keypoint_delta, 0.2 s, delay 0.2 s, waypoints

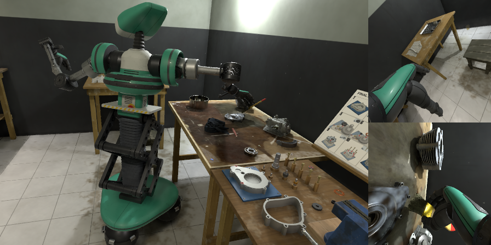R 474 494 1493, 60 68 -43, 59 0 81, 37, tips 16 20 124, 20 72 125, 3 72 126, -12 66 121, -28 68 109. L -847 353 1665, 0 100 0, -27 0 -96, 96, tips 15 12 123, 21 -106 124, 4 -106 125, -13 -107 122, -28 -104 102. Base. Camera 581, 2 39 92, 100 -6 0

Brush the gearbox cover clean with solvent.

R417509527508498510492499487t500538486i500476493m501485494r501498500l500500500 L500500501500501499500501499 B500500500
